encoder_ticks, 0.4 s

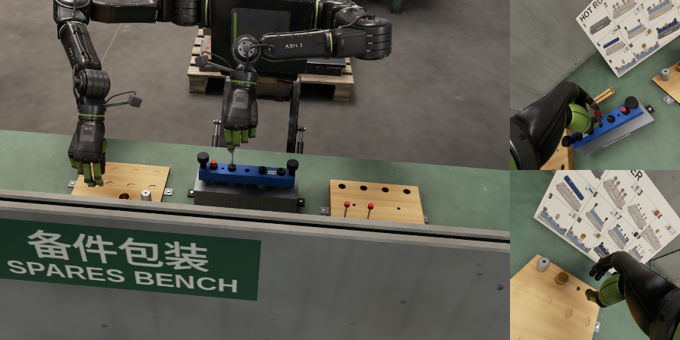R joints 112 62 -119 95 76 -49 40, 565 -350 898, 0 0 -100, 100 1 0, 25, tips 15 27 125, 24 67 125, 6 67 125, -10 40 66, -22 39 59. L joints 111 13 -98 97 72 -80 87, 504 -32 983, 1 -1 -100, -100 0 -1, 0, tips 15 -36 124, 16 -59 125, 6 -44 68, -10 -40 61, -20 -37 56. Torso joints 333. Base. Camera 1545 74 1869, -73 -3 -68, -8 100 4
3321,2751,696,3128,2917,1492,2498,25,15,27,125,24,67,125,6,67,125,-10,40,66,-22,39,59,3306,2200,933,3156,2862,1137,3041,0,15,-36,124,16,-59,125,6,-44,68,-10,-40,61,-20,-37,56,333,0,0,2048

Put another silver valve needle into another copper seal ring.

3321,2751,696,3128,2917,1492,2498,25,15,26,125,24,67,125,6,67,125,-10,40,66,-21,39,59,3266,2200,909,3175,2813,1154,3075,0,16,-47,121,18,-49,122,6,-44,69,-10,-40,60,-19,-37,56,333,0,0,2048
